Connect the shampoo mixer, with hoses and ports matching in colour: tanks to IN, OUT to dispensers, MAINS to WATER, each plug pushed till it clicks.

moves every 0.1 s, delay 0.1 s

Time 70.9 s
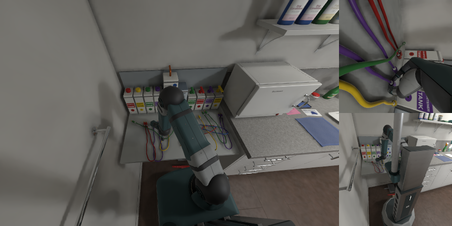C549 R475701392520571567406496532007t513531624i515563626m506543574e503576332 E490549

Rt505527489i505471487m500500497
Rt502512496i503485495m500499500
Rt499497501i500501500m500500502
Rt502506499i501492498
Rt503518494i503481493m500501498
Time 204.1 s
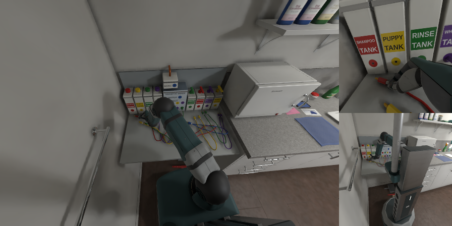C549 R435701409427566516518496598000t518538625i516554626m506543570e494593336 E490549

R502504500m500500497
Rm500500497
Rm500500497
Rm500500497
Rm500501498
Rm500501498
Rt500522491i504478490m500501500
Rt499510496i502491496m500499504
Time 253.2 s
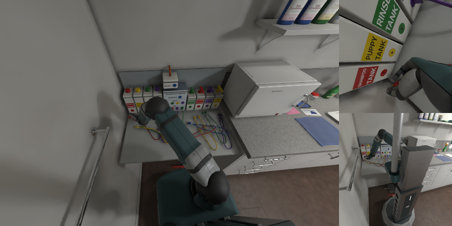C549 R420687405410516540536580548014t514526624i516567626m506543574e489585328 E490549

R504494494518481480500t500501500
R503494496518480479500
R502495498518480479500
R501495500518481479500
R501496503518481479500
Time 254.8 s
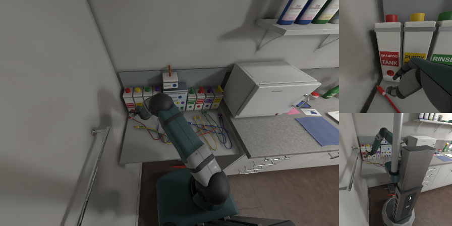C549 R424686407433574507507496600012t515528625i515567626m506543574e493582329 E490549

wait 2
R500500500t500498500i500502500
R499501500
R495504500500499499500
R491506501500498498500
R487510501500497498500
R485512501500497498500
R485516501
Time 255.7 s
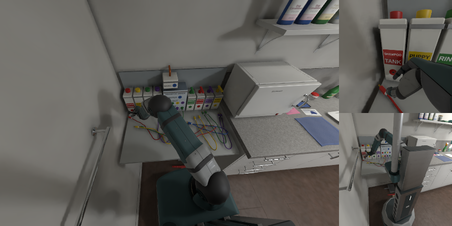C549 R419690407435576505503496600015t515526625i515569626m506543574e490587330 E490549

R485518501500498499500
R487521500500498499500
R490521500
R494518501
R498512501
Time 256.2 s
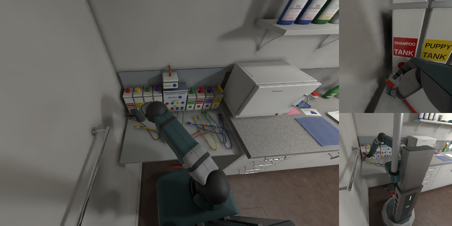C549 R413698407436577503500497600015t515526625i515569626m506543574e487596331 E490549

R500506500500500500500
Rt497499500
Rt497504500i500496500
hold
Ri500495500
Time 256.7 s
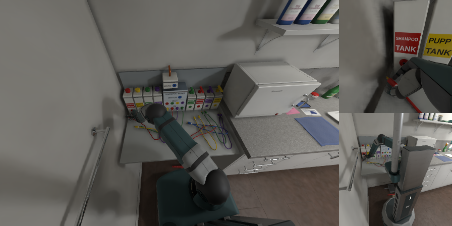C549 R412701407436576503500497600014t518527624i515569626m506543574e486599332 E490549

Rt497505500i500495500
Ri500494500
Rt497506498i500492498
Rt499518494i503480493m500500497
Rt499522492i503478491
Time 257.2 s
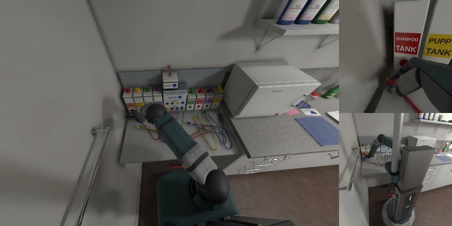C549 R412700407435576503500496600006t518532625i516563626m506543574e486599332 E490549

Rt499510497i501490497m500500499
Rt500498501i500503501m500500502
Rt500496501i500505501
Rt500495501i500506501
Rt499496500
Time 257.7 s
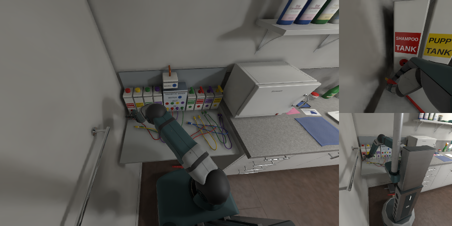C549 R412701407436576503500496600005t519532624i516561625m507543574e486599332 E490549

hold
Ri499505501
Rt498497500i499506501
Rt496504500i499497500
hold
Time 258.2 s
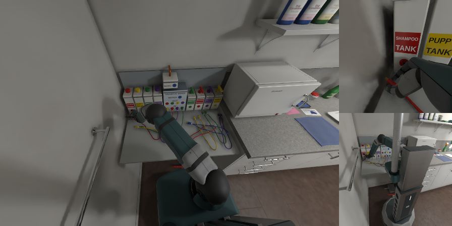C549 R412701407436576503500496600008t519530624i516563625m507543574e486599332 E490549

hold
Rt497500500i500497500
Rt498511497i502489497m500500499
Rt500522492i504478491m500500497
Rt500531487i505471486
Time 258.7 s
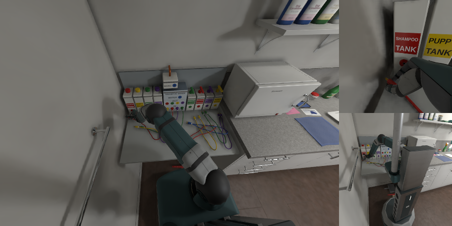C549 R412701407435576503500496600005t518531625i516561626m507543574e486599332 E490549

Rt500529487m500500497
Rt500529487m500500497
Rm500500497
Rm500500497
Rm500500497
hold
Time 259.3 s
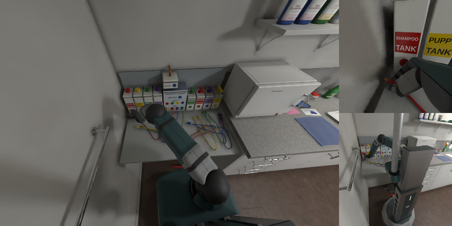C549 R412701407436576503500496600002t519534624i517559625m507544567e486599332 E490549

Rm500500497
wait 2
R501502500m500501498
R501500500
R502492497499501501500
R503483492497503504500
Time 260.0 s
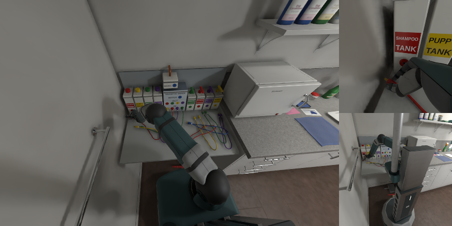C549 R412701407436577503500497600002t518535624i517559625m507545563e486598331 E490549

R505477487492509510500t501521492i503478491m500501499
R507478483487514516500t502514495i502485494
R507483484484517519500t502511496i501487495
R506487487482518520500
R506491490482519520500t503511497
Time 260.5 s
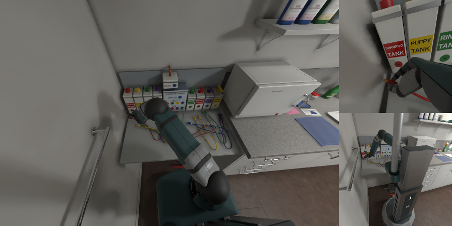C549 R415690400420560505519518596003t516534623i516560625m507546562e488587328 E490549

R505493493482519520500t503512497
R505495496482519520500
R504497498482519520500t503513496
R504498500482519520500
R503498502483519520500
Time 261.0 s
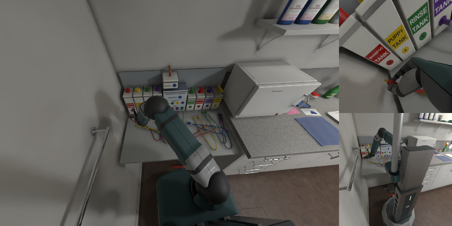C549 R417686398407532520536557574003t516534624i516560625m507546562e488583326 E490549

R503500506483520520500
R502503509483520520500
R502506514483520519500
R501510518484519517500t504512496
R501515518489513512500
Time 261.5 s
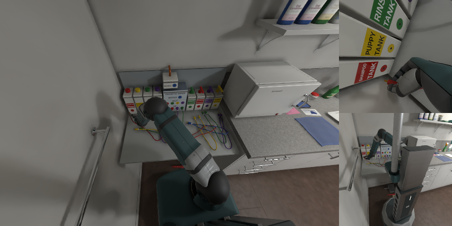C549 R418687404412510546530587539003t516534624i516560625m507546562e488585327 E490549

R501517515495507506500
R501511509
R501504504
R501500501500500500500
hold
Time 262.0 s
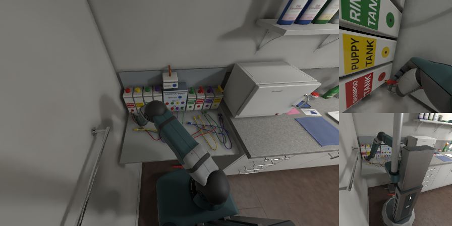C549 R418692409416507553526592530003t518534624i516560625m507546562e487592329 E490549

hold
hold
R500500500499501501500
hold
R501500500498502502500
R501499501497504503500
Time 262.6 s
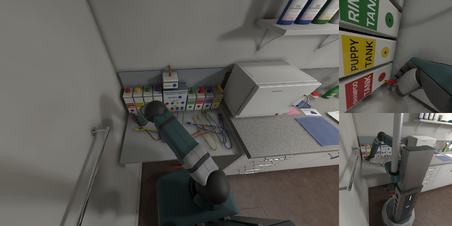C549 R418692409416506554526592529003t518534624i516560625m507546562e487592329 E490549

R501499501496505504500
R501499501496505505500
R501500501496505505500
R501500502497504504500
R501500502497503502500
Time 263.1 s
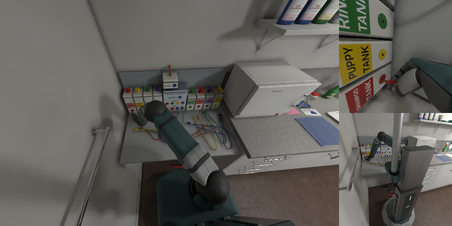C549 R419692410420504560520596521003t518534624i516560625m507546562e487592329 E490549

R501500502
R500499502
hold
R500500501500500501500
hold
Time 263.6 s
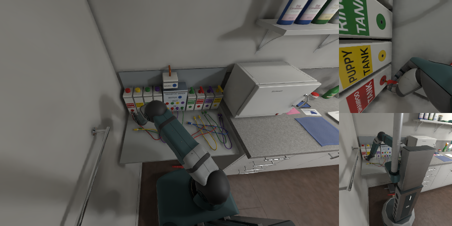C549 R419692411421504562519596518003t518534624i516560625m507546562e487592329 E490549

Rt504512496
R500499500500500500500
hold
hold
Rt501511497
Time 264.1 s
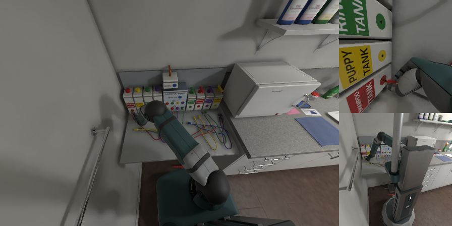C549 R419691411421503562519596519003t520535624i516560625m507546562e487592329 E490549

Rt500513496i502486495
Rt500514495i502484494
Rt501515495
R501499501500500499500
hold
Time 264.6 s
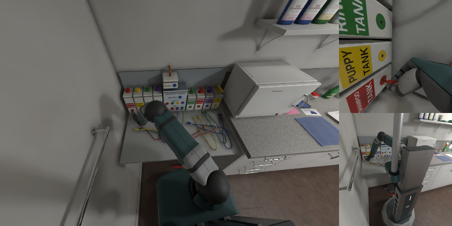C549 R419692411421504562519596519002t520535624i516560625m507546562e487592329 E490549

hold
R501499500500500499500
R501499500500499499500
R501499501500499499500
R501500501500500499500
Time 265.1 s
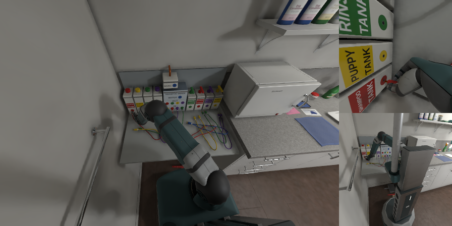C549 R419691411421505561521596519002t520535624i516560625m507546562e487592329 E490549

R501499501500500499500
R501499501
hold
R499501502
R498502504
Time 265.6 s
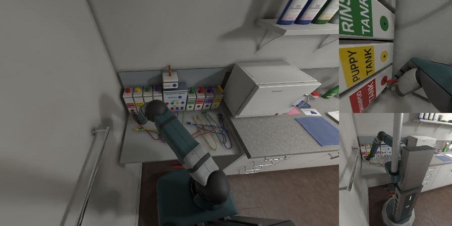C549 R419691411421506561521596519002t520535624i516560625m507546562e487591330 E490549

R498502504
R498501504t500514495i503483494
Rt500516494i503481493
R499500504t502520493i504478491
R498499504t503524490i505474488
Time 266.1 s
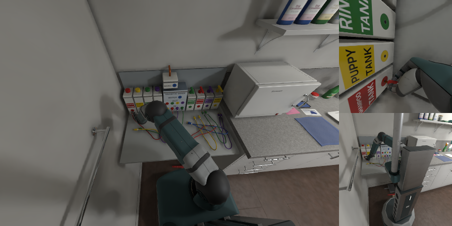C549 R419692413421506561522596519002t517535624i516560625m507546562e487593330 E490549

R497498505t504527488i506471486
R496499505t505530486i507468483
R495500505t506533483i508465480
Rt505533484
hold
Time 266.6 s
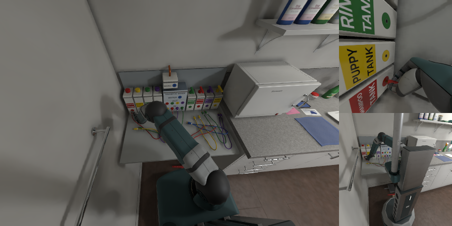C549 R418692414421506561521596519001t518536623i516559625m507546562e487594331 E490549

hold
hold
hold
R496499503499500499500
R496498503498500498500
R496498503497500497500
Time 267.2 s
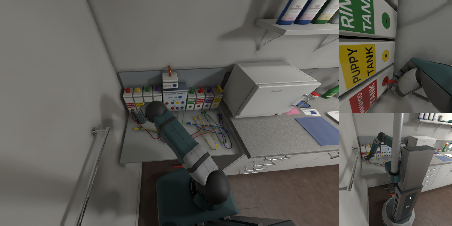C549 R418692414421506561522596519001t518536624i516559625m507546562e487594331 E490549

R496498503496500497500
R496498502496500497500
R496498502497500497500
R496499502497499497500
R496499502497499497500
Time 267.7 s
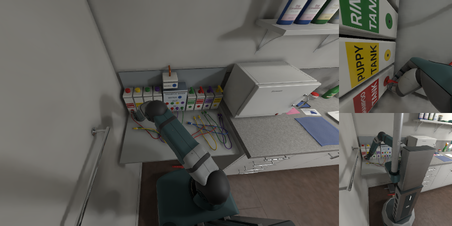C549 R418691414421514560527596513001t519536624i516559625m507546562e487592330 E490549

hold
R497500501499500499500
R497500501
hold
hold
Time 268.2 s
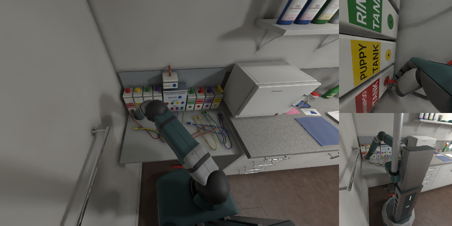C549 R418691414422518560529595510001t519536624i516559625m507546562e487592330 E490549

R496500503
R496500504
R496500505
R496500506
R496500504
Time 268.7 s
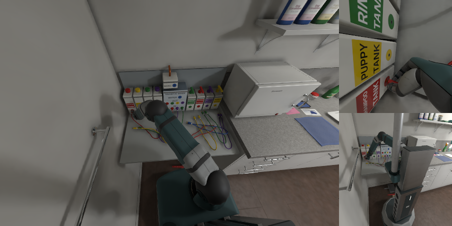C549 R417691415422518560530595510001t518536623i516559625m507546562e487592330 E490549

R496501502
hold
hold
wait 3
R498500501t502517493i503481492
R499500499t501500500i500499500
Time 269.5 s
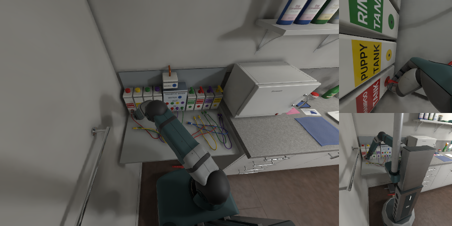C549 R418691415422518560530595510001t518536624i516559625m507546562e487592330 E490549

R499500499t500498500i500502500
R499500498t500496500i500504500
R499500495499501501500
R500500492497502502500i500502500
R501500490497503502500t500498500m500500501
